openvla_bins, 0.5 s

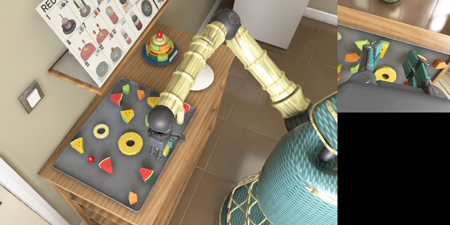R -27 144 1199, -1 54 84, -49 73 -47, 65. Camera 2036, 1 -54 -84

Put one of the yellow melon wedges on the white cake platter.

160 116 152 128 110 99 148
